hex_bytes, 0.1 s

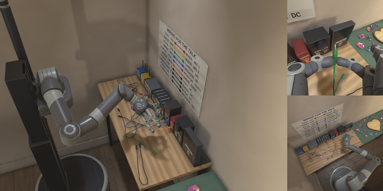R 79 1128 1144, 79 57 -24, -24 -8 -97, 4, tips 0 -15 158, 30 95 177, 0 12 161, -30 95 176. Base. Camera 1382, -1 64 77, 100 1 0

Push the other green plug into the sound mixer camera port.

7237B78AA8727E2788FFF8008137EE8008008008007DF7DF800800800800800800
